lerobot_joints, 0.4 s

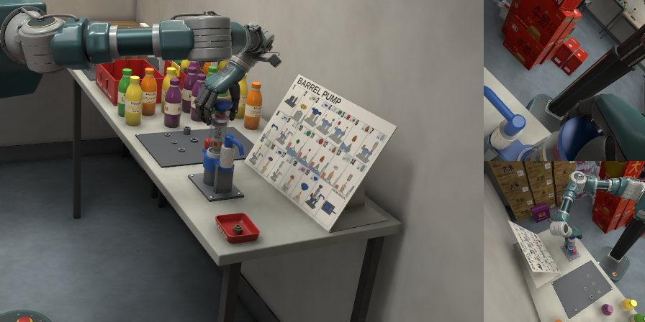R joints 104 47 -114 78 124 -110 -144, 485 -279 195, -1 0 -100, -99 12 1, 60, tips 15 9 124, 21 85 126, 4 84 125, -12 85 121, -28 87 109. Torso joints 678. Base. Camera -604 -1378 763, 67 62 -40, 71 -70 11
{"j1.pos": 104.0, "j2.pos": 47.1, "j3.pos": -114.0, "j4.pos": 77.8, "j5.pos": 123.5, "j6.pos": -109.6, "j7.pos": -144.1, "grip.pos": 63, "thumb_x.pos": 15.0, "thumb_y.pos": 9.3, "thumb_z.pos": 124.4, "index_x.pos": 20.8, "index_y.pos": 84.7, "index_z.pos": 125.6, "middle_x.pos": 3.6, "middle_y.pos": 84.5, "middle_z.pos": 124.9, "ring_x.pos": -12.3, "ring_y.pos": 84.8, "ring_z.pos": 121.4, "little_x.pos": -27.8, "little_y.pos": 86.6, "little_z.pos": 109.0, "t1.pos": 677.9, "forward.pos": 0.0, "left.pos": 0.0, "turn_left.pos": 0.0}

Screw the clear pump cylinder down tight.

{"j1.pos": 103.8, "j2.pos": 46.6, "j3.pos": -114.0, "j4.pos": 77.9, "j5.pos": 122.6, "j6.pos": -110.2, "j7.pos": -145.3, "grip.pos": 58, "thumb_x.pos": 15.0, "thumb_y.pos": 13.3, "thumb_z.pos": 124.4, "index_x.pos": 20.8, "index_y.pos": 81.2, "index_z.pos": 125.6, "middle_x.pos": 3.6, "middle_y.pos": 80.4, "middle_z.pos": 124.9, "ring_x.pos": -12.4, "ring_y.pos": 80.8, "ring_z.pos": 121.4, "little_x.pos": -27.8, "little_y.pos": 82.1, "little_z.pos": 109.0, "t1.pos": 677.9, "forward.pos": -0.1, "left.pos": 0.0, "turn_left.pos": 0.0}
